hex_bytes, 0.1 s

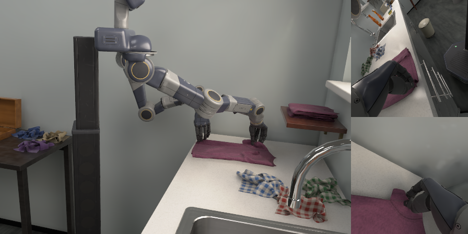R 419 504 1486, 0 100 1, 49 -1 87, 0, tips 17 38 125, 22 53 126, 8 51 126, -13 47 122, -27 49 110. L 144 499 1491, 10 99 5, 4 -5 100, 0, tips 15 -44 124, 19 -56 125, 5 -50 127, -12 -47 122, -27 -49 109. Base. Camera 1442, 1 25 97, 100 -5 0

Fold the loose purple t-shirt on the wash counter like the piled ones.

7DE7EA78D7F07E8809FFF8008008008008008008008008008008008008008008008037FC7FD800800800FFF800800800800800800800800800800800800800800800800800800
